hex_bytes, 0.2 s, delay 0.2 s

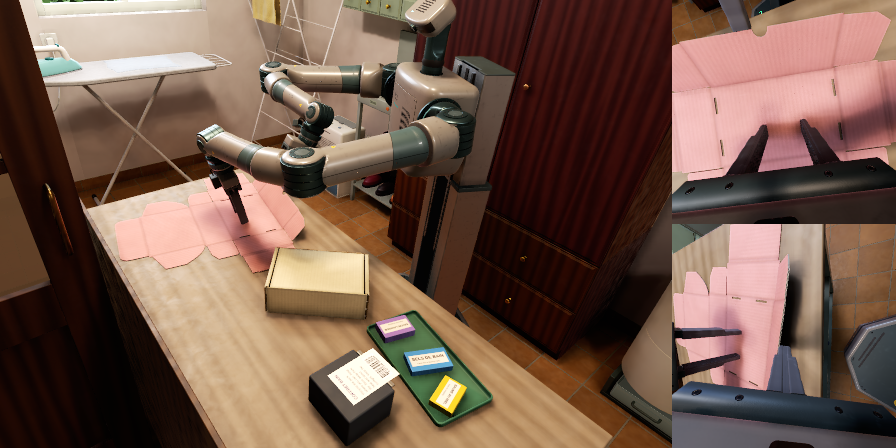R -124 708 1270, -39 90 -19, 80 43 40, 0. L -254 750 1164, 21 97 11, 45 0 -90, 60. Base. Camera 767, 3 55 83, 100 -6 0

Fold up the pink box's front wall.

8056E38F5826815811FFC80080080080080080087F800800800
